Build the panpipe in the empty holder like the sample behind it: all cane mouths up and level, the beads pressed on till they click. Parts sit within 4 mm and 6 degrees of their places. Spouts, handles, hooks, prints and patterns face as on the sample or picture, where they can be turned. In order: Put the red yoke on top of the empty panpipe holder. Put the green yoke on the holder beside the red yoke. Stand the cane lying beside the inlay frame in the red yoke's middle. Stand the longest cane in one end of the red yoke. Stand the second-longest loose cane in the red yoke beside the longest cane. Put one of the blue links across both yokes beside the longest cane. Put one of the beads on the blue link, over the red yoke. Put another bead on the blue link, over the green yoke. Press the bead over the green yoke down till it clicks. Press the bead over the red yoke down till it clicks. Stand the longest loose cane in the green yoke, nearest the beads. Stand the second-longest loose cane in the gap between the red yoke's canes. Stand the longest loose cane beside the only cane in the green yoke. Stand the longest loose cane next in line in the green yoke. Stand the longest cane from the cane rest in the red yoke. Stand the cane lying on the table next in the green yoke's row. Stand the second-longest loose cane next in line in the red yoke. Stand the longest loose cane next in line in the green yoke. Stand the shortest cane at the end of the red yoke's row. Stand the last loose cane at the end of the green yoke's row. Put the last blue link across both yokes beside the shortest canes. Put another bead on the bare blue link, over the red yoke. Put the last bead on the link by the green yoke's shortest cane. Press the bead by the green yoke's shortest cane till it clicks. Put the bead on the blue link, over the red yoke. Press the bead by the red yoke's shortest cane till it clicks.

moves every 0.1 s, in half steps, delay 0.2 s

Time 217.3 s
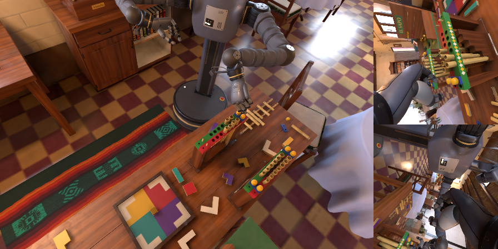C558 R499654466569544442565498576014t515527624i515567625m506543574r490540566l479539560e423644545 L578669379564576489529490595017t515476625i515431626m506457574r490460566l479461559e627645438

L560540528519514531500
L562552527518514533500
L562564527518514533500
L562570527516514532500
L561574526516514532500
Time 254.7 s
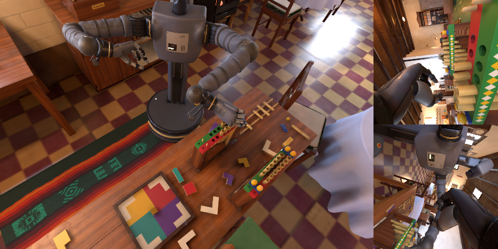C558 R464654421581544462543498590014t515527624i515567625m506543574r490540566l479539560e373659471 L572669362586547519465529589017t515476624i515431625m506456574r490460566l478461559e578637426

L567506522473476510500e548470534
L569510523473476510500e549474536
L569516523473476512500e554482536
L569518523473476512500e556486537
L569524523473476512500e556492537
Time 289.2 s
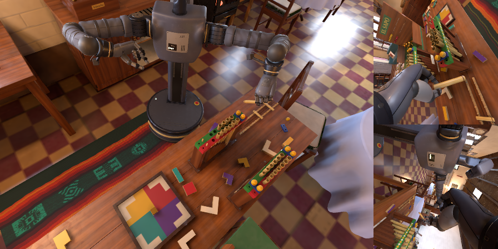C558 R464654421581544462543498590014t515527624i515567625m506543574r490540566l479539560e373659471 L597672391534594499548484586001t515464624i515439625m507455563r490457556l478459551e633654469

L427444453485488471500e446444442
L425458452485488471500e438444444
L422472448486488469500
L421484448484488468500
L419494447484488468500
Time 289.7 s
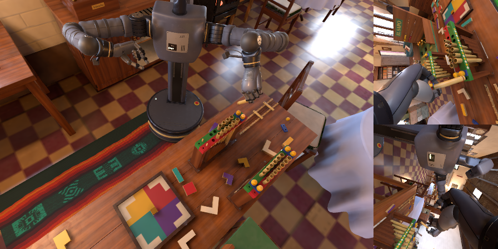C558 R464654421581544462543498590014t515527624i515567625m506543574r490540566l479539560e373659471 L579655380557582492534485593001t515464624i515439625m507455563r490457556l478459551e617639450

L422498446484488468500
L422506446484486468500
L422514446484486468500e401478461
L426522450485488471500e405486467
L436526457488490474500e418498473
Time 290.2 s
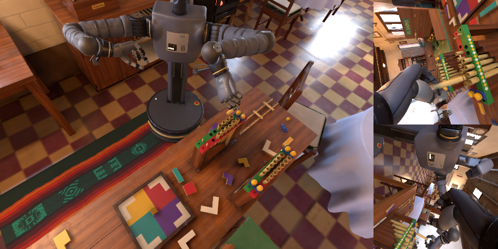C558 R464654421581544462543498590014t515527624i515567625m506543574r490540566l479539560e373659471 L559651367579561490518492598001t515464624i515439625m507455563r490457556l478459551e592631434

L455526468491494482500e442502482
L473520478492496488500
L488510488
hold
hold
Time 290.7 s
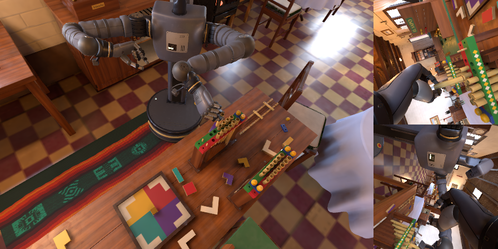C558 R464654421581544462543498590014t515527624i515567625m506543574r490540566l479539560e373659471 L545656358590543492509500600001t515464624i515439625m507455563r490457556l478459551e570633427

hold
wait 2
L498502495
hold
L498504495
hold
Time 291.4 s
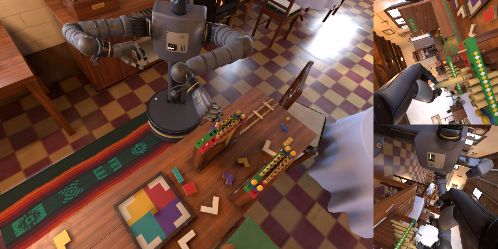C558 R464654421581544462543498590014t515527624i515567625m506543574r490540566l479539560e373659471 L544656357590542492509500600001t515464624i515439625m507455563r490457556l478459551e569633426

hold
L499506497498500499500
L500510500496500500500
L500518500495500502500
L500528500495500502500
L501534498
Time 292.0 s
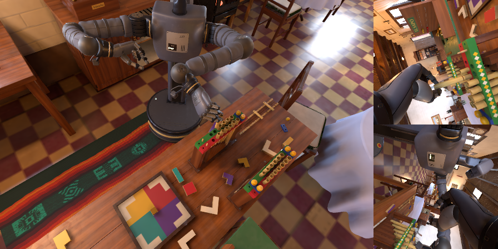C558 R464654421581544462543498590014t515527624i515567625m506543574r490540566l479539560e373659471 L544657357590542490509503600001t515464624i515439625m507455563r490457556l478459551e569633426

L499534497498500499500
L499526497
L499518497
Lt501491497i502511496
hold
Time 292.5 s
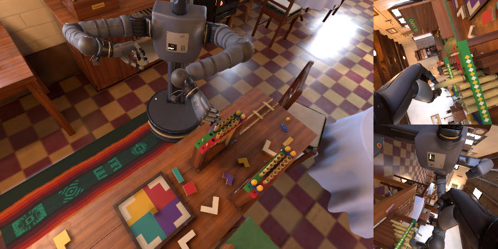C558 R464654421581544462543498590014t515527624i515567625m506543574r490540566l479539560e373659471 L544664358590542489509505599001t515464624i515439625m507455563r490457556l478459551e571636425

hold
hold
L497504496
L497506496498500499500
L497512496
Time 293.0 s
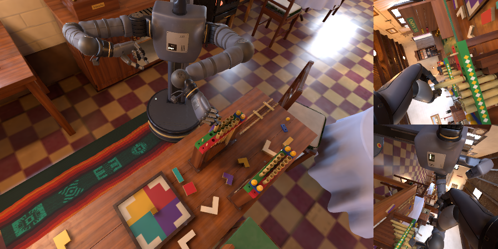C558 R464654421581544462543498590014t515527624i515567625m506543574r490540566l479539560e373659471 L544664358590542489509505599002t515464624i516440625m507455563r490457556l478459551e571637425

L500516496498500499500
L500518496
L499518497
hold
hold
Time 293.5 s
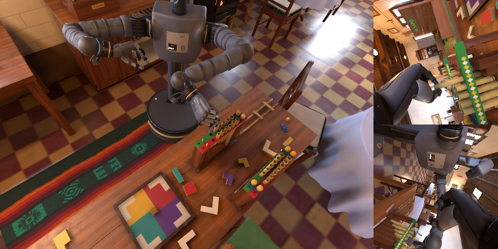C558 R464654421581544462543498590014t515527624i515567625m506543574r490540566l479539560e373659471 L544667358590542489509507599002t515464624i516440625m507455563r490457556l478459551e571638424

hold
L500514496
L500528496e507496503
L500548496502500501500e509504500
L500558496t501492498i501507498e510512498
L500554496501500503500t500497499i500502499
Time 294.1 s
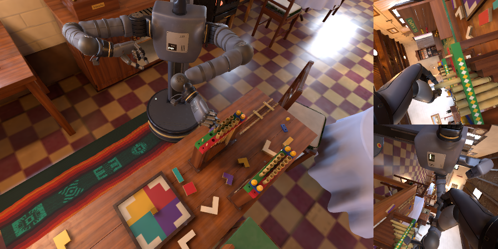C558 R464654421581544462543498590014t515527624i515567625m506543574r490540566l479539560e373659471 L544670358590542489509507599002t515464624i516440625m507455563r490457556l478459551e571639424

L500542496t500501500i500499500
L500526496t500502500i500498500
L499516497t500502500
hold
hold
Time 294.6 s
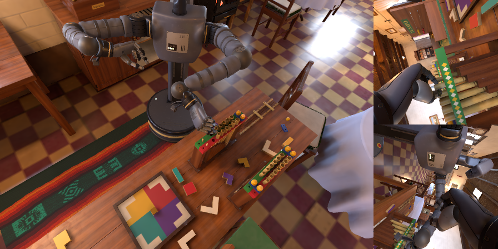C558 R464654421581544462543498590014t515527624i515567625m506543574r490540566l479539560e373659471 L544681358590543489509506599004t515466624i516438625m507455563r490457556l478459551e571644422

Lt500503500i500501500m500500502r500502504l500500503
Li499500500m500501507r500501504l500501503
Lm500501505r500502507l501502506
Li500499500l500501504
Lt500501500m500501504r500500504l500500503
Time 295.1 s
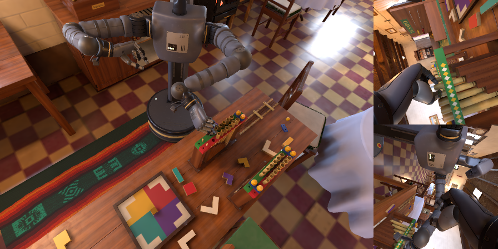C558 R464654421581544462543498590014t515527624i515567625m506543574r490540566l479539560e373659471 L544682358590543489509506599007t515469624i515437625m507456566r490459559l478459553e571645422

L500500496r500500502l500500502
L500492496r500500502
L503480499502500501500m500500502
L507468503503502504500t500503500i499497500r500500501l500500501
L519460511505504509500t500504500i499496500m499499502
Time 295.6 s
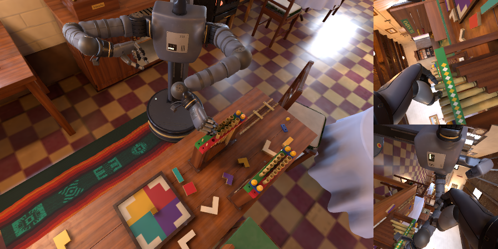C558 R464654421581544462543498590014t515527624i515567625m506543574r490540566l479539560e373659471 L544681358590543489509506599008t515470624i516436625m507458572r490460565l478460558e571644422

L533460520508508515500
L549468532514510522500
L561478539516512527500e610476553
L566486544517514530500e614486562
L567490545517514530500e614498568
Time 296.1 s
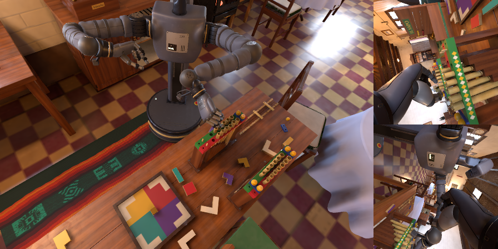C558 R464654421581544462543498590014t515527624i515567625m506543574r490540566l479539560e373659471 L551671362584553487514501599014t515474624i515432625m506457574r490460566l478460559e584639427

L567494545517514530500
L567498542518514533500
L567500542518514533500
L568500543517512530500
L568508543517512530500
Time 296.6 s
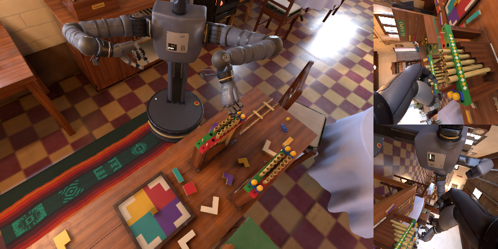C558 R464654421581544462543498590014t515527624i515567625m506543574r490540566l479539560e373659471 L568669375564575487528492595014t515474624i515432625m506457574r490460566l478460559e611641443

L568520543519514531500
L568536543519514531500
L567552542517514530500
L566566539515514529500
L566574539516514527500
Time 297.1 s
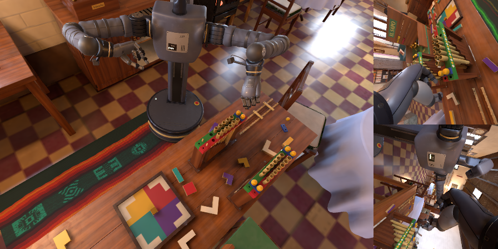C558 R464654421581544462543498590014t515527624i515567625m506543574r490540566l479539560e373659471 L585673387540592494543487589014t515474624i515432625m506457574r490460566l478460559e629651462

L566578539518512528500
L566580539518512528500
L564582538517514530500
L564582538515514529500
L566580539515512529500
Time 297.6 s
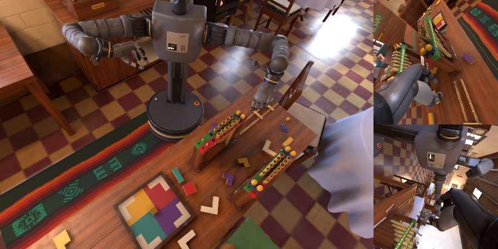C558 R464654421581544462543498590014t515527624i515567625m506543574r490540566l479539560e373659471 L602692399514599505558487581014t515474624i515432625m506457574r490460566l478460559e638663482

L566580539516514527500
L564582538516514527500
L564582538516514527500
L560578537516512527500
L554570532513512524500
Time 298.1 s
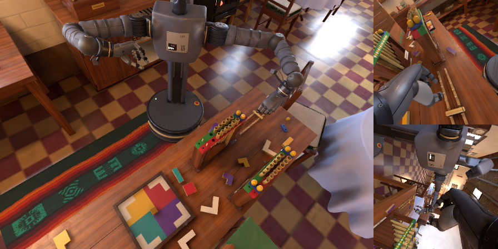C558 R464654421581544462543498590014t515527624i515567625m506543574r490540566l479539560e373659471 L618713410490598520570493571014t515474624i515432625m506457574r490460566l478460559e640667492

L542554524511510518500
L528536515508506512500
L515520507504504506500
L504510502
hold
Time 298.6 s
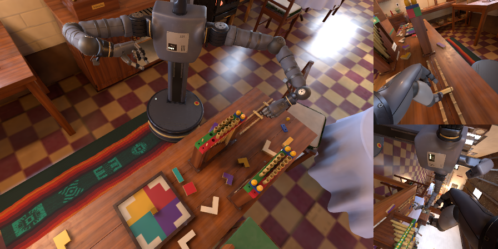C558 R464654421581544462543498590014t515527624i515567625m506543574r490540566l479539560e373659471 L630728419473591532577500564014t515474624i515432625m506457574r490460566l478460559e639668486

hold
L502502496
hold
L501504498
L499510497
L497520496
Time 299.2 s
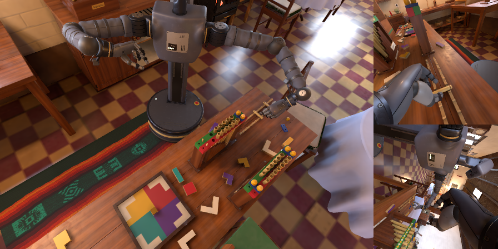C558 R464654421581544462543498590014t515527624i515567625m506543574r490540566l479539560e373659471 L631729419473591532577500564014t515474624i515432625m506457574r490460566l478460559e639668485

L496534494
L496544494502498501500t500496500i500503500
L498544495
L501536498t500496500i500503500
L501524498t500496500i500504500
